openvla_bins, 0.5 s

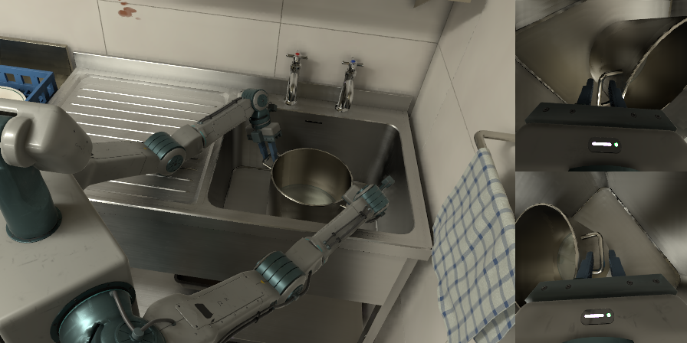R 301 106 1391, 1 14 99, 74 67 -10, 28. L 43 -48 1528, 25 86 44, 78 9 -62, 28. Camera 1197, 7 -72 -69

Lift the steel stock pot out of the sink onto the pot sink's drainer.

128 131 135 129 127 128 65 129 133 132 116 137 118 65
